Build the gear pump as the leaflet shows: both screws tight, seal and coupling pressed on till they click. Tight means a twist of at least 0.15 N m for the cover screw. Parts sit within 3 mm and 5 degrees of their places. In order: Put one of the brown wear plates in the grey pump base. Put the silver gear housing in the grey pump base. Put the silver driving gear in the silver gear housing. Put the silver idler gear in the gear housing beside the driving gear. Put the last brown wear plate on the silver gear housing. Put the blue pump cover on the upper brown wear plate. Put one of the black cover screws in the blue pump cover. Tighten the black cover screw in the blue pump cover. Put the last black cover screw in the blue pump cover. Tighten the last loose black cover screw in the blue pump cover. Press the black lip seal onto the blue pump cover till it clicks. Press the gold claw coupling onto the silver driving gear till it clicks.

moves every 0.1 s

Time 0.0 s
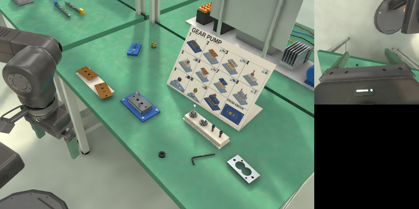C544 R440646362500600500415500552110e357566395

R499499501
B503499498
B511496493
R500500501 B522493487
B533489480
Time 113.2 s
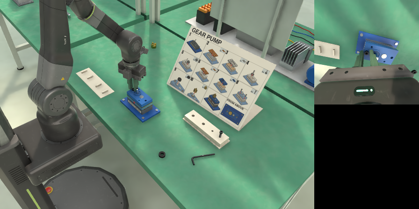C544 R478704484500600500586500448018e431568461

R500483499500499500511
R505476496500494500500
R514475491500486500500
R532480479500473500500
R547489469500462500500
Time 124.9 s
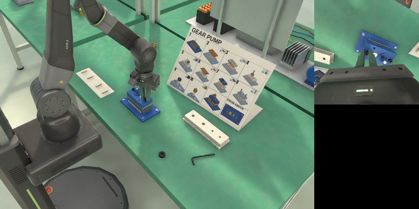C544 R492703467501600500413501550012e439569455

R500500500501557500500
R500500500500557500500
R500500500500557500500
R500500500501556500500
R500500500501556500500
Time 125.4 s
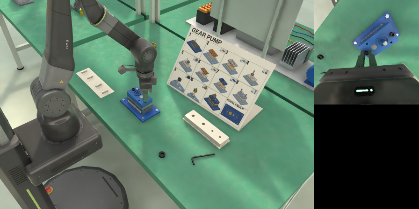C544 R491704467500600500500500600012e439569455

R500500500501557500500
R500500500500557500500
R500500500500556500500
R500500500500556500500
R500500500500557499500
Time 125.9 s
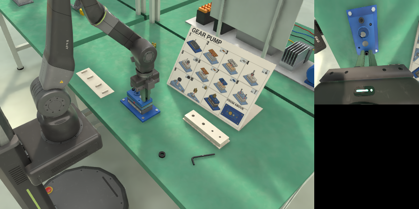C544 R491704467500600500586500551012e439569455

R500500500500557499500
R500500500501556500500
R499500500501556500500
R499500500500557500500
R500500500500553500500
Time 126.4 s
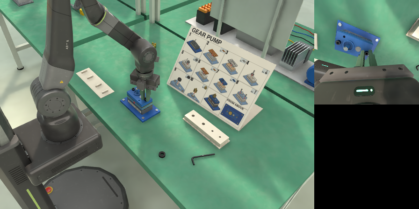C544 R492704467500600500587500451012e439569455

R500500500500533500500
R500500500500512500500
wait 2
R499500500500500500514
R499500500500500500505
hold
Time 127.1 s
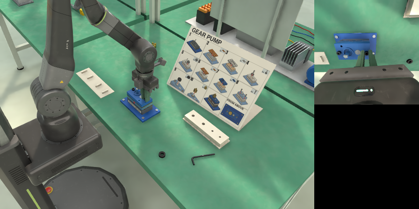C544 R492704467500600500569500428012e439569455

hold
hold
hold
R500499500500496500500
R500499500500477500500
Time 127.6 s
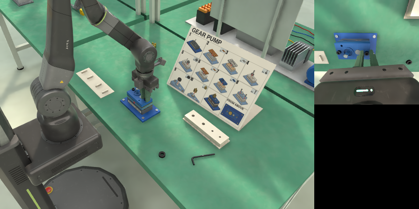C544 R492704467500600500573500432017e439570455

R499499500500457499500
R499499499500447499500
R499499499500444500500
R500500500500444500500
R500500500500444500500
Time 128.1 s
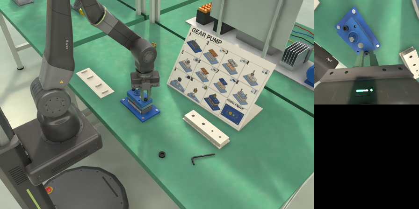C544 R492704467501600500597499523017e439569455

R499499500499444500500
R499499500499444500500
R499499500500445500500
R500499499500445500500
R500499500500444500500
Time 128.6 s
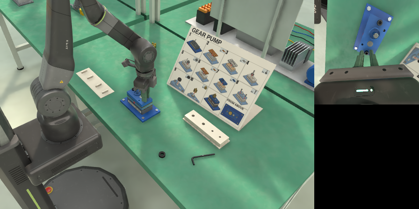C544 R492703467500600500530500595017e439569455

R499500500500444500500
R499500500500444500500
R499500500499444500500
R499500500499444500500
R499500500500444500500
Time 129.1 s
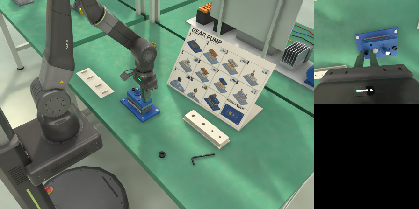C544 R491703467500600500434500575017e439569455

R500499499500445500500
R500499499500445500500
R499500500500444500500
R499500500500444500500
R499499500500444500500
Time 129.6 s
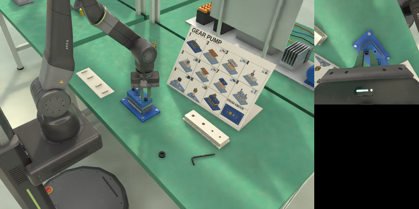C544 R491703467500600500402500482017e439569455

R500499500500444500500
R500500500500444499500
R499500500500444499500
R499499500500444500500
R499499500500445500500
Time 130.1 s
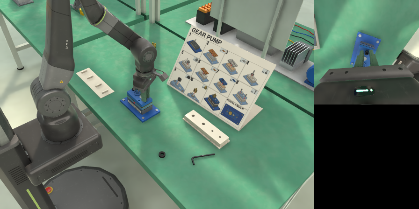C544 R492703467500600500465500406017e439569455

R500500500500445500500
R499500499500448500500
R499500499500467500500
R499500500500488500500
hold
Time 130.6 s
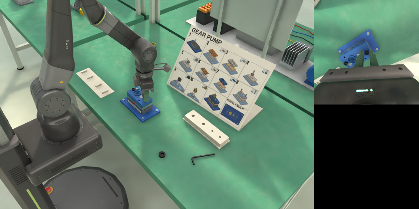C544 R491703467500600500524500403017e439569455

R500499500
R500499500500500499483
hold
R499500500500500500500
hold
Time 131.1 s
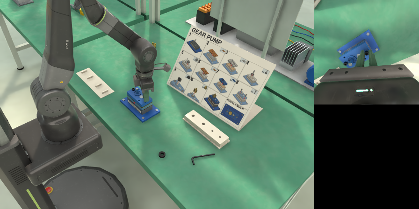C544 R492703467500600500524500403012e439569455

R499500500500504500500
R499500500500523500500
R499500500500544500500
R499500500500554500500
R499500500500556500500
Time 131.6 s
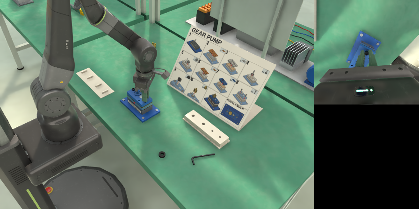C544 R492703467500600500461500408012e439569455

R499500500500556500500
R499500500500556500500
R499500500501556500500
R499500501501556500500
R499500501500556500500
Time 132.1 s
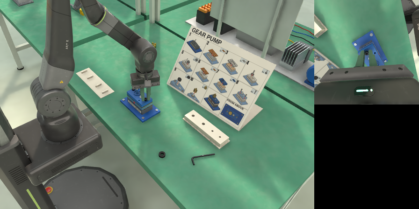C544 R492703467500600500401500486012e439569455

R499500501500556500500
R500500501500556500500
R500500501500556500500
R500500501501556500500
R500500501501556499500
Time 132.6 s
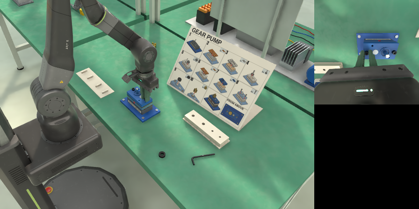C544 R491703467500600500437500578012e439569455

R500500500500556499500
R500500500500556500500
R500500500500557500500
R500500500500557500500
R500500500501556500500
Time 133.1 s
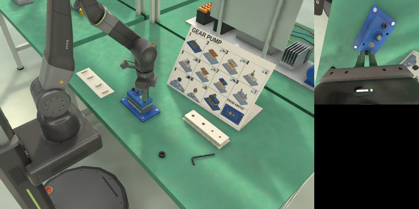C544 R491703467500600500535500593012e439569455

R500500500500556499500
R500500500500556499500
R500500500500556500500
R500500500501556500500
R500500500500556499500
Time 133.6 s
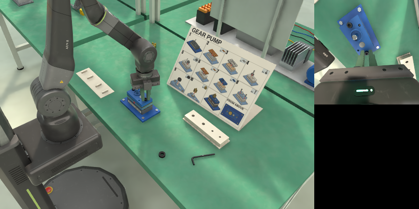C544 R491703467500600500598500517012e439569455

R500500500500556500500
R500500500500556500500
R499500500500556499500
R499500500500553499500
R499500500500534500500
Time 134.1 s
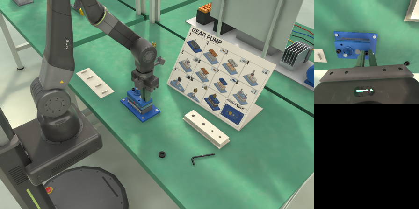C544 R492704467500600500569500428012e439569455

hold
hold
hold
R499500500500500500514
R499500500500500500505
hold
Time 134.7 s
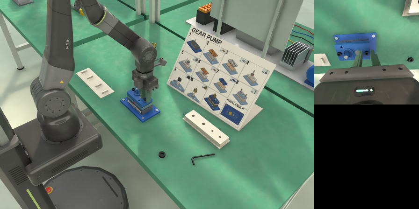C544 R492704467500600500566500425026e439569455

hold
hold
hold
R500499499500488500500
R500499499500466500500
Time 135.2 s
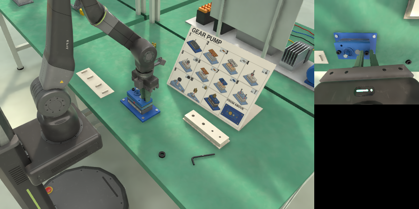C544 R492704467500600500576500435017e439569455

R500500500500450500500
R499500500500445500500
R499500500500444500500
R499499500500444500500
R500500500500444500500
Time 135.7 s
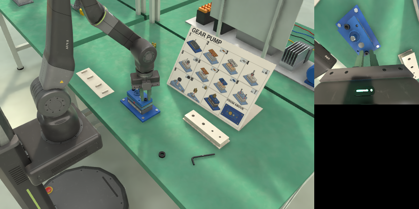C544 R492704467500600500596500530017e439569455

R500500500500444500500
R499500499500444500500
R499499499500445500500
R499499500500445500500
R499500500500444500500
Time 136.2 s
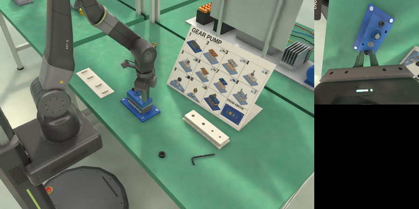C544 R492704467500600500524500597017e439569455

R499500500500444500500
R500500500499444500500
R500499500499444500500
R499499500500444500500
R499499500500444500500
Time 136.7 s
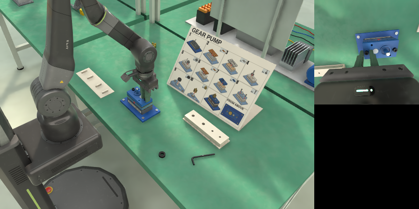C544 R492704467500600500429500571017e439569455

R499500500500445500500
R500500500500445500500
R500500499500444500500
R499500499500444500500
R499499500500444500500
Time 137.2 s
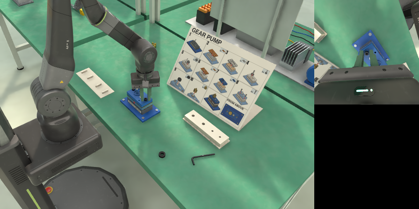C544 R492704467500600500403500476017e439570455

R499499500500444499500
R500500500500444499500
R499500500500444500500
R499500500500444500500
R500499500500445500500
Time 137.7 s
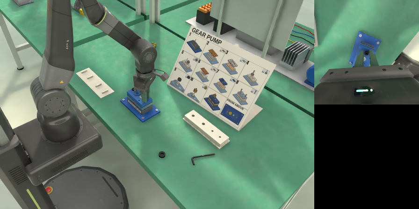C544 R492704467500600500471500404017e439569455

R500499500500445500500
R499500500500456500500
R499500499500478499500
hold
R499499500500500500500
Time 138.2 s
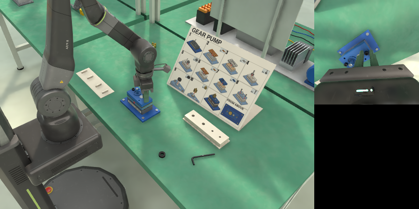C544 R492704467501600500520500402017e439569455

hold
hold
R500500500500500500483
hold
hold
hold
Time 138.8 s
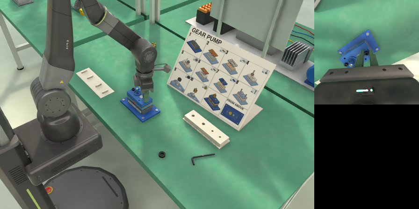C544 R492704467500600500520500402012e439570455

hold
hold
R499500500500512500500
R499500500500534500500
R499500500500550500500
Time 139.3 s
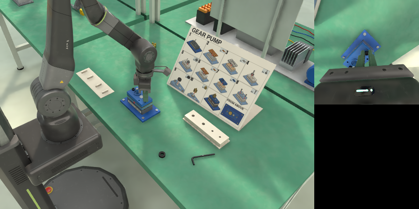C544 R492704467500600500488500401011e439569455

R499500500500555500500
R499500500500556500500
R499500500500556500500
R499500500500556500500
R499500500500556500500
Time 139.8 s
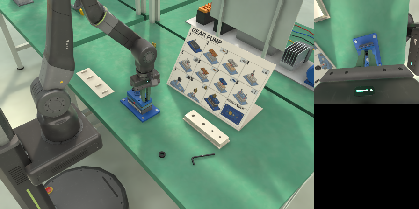C544 R492704467500600500409500459011e439569455

R499500500500556500500
R500500500500556500500
R500500501500555500500
R500500501500555500500
R500500501500556499500
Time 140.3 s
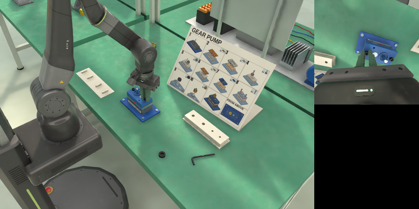C544 R491704467500600499418500557011e439570455

R500500500501556499500
R500500500501556499500
R500500500500556500500
R500500500500556500500
R500500500500556500500
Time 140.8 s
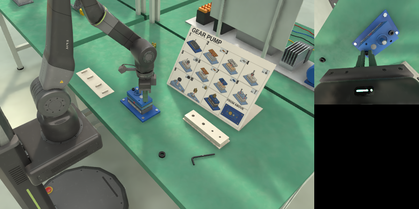C544 R491704467500600500507500600011e439569455

R501500500500555500500
R501500500500555499500
R500500500500556499500
R500500499500556499500
R500500499501556500500
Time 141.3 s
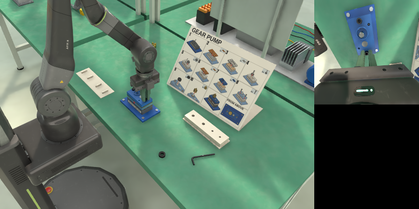C544 R491704467500600500589500546011e439570455

R500500499501556500500
R500500499500556500500
R500500499499555500500
R500500499499555500500
R500500499500556500500
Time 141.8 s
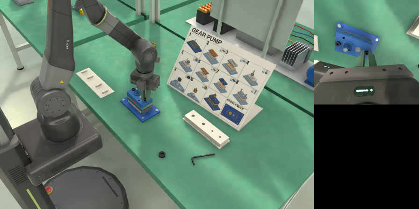C544 R492704467500600500585500448011e439570455

R500500499500544499500
R499500499500522499500
hold
hold
R499500499500500500515
R499500499500500500506
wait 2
